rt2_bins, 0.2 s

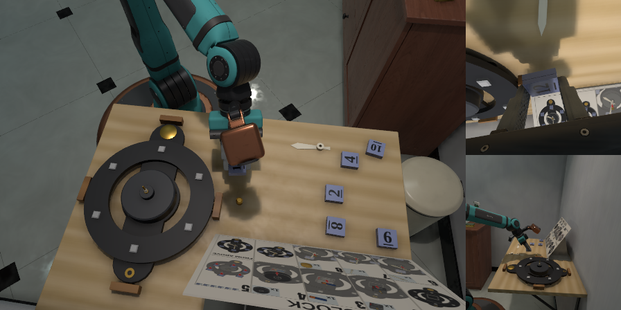R 101 -485 67, -21 -52 -83, 93 -37 0, 39. Base. Camera -25 -801 741, 16 44 -88, 92 -40 -3

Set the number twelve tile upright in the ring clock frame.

0 108 123 131 128 128 159 187 128 128 128
